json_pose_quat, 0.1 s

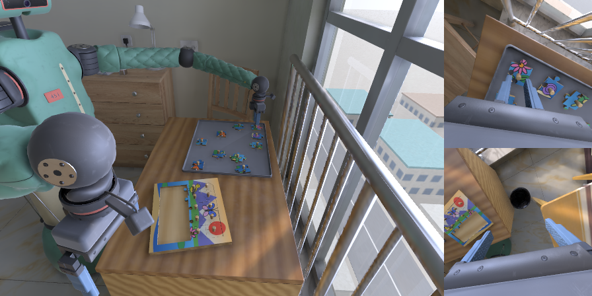R 828 -595 325, 0 0 -100, 0 -100 0, 110. L 928 452 51, 0 0 -100, 41 -91 0, 26. Base. Camera 1053 -779 702, -21 80 -56, 96 26 2
{"right": {"position": [0.828, -0.595, 0.325], "rotation": [0.000, -1.000, 0.000, 0.001], "gripper": 0.110}, "left": {"position": [0.928, 0.452, 0.051], "rotation": [0.001, -0.978, -0.210, -0.001], "gripper": 0.026}, "base": [0.000, 0.000, 0.000]}

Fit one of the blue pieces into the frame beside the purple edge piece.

{"left": {"position": [0.929, 0.452, 0.046]}}
